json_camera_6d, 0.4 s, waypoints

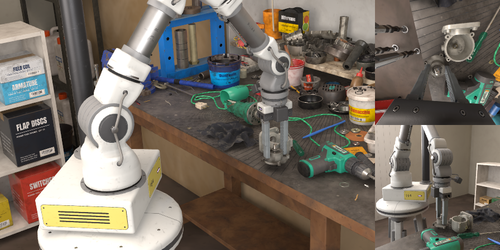R 229 69 1560, 7 92 38, 93 -20 31, 38. Camera 716, -7 -92 -38
{"arm": {"position": [0.229, 0.069, 1.560], "rotation": [-0.363, -0.332, 0.871, 0.930, -0.195, 0.313], "gripper": 0.038}}

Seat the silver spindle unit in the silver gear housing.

{"arm": {"position": [0.229, 0.017, 1.550], "rotation": [-0.274, -0.350, 0.896, 0.959, -0.164, 0.229], "gripper": 0.000}}
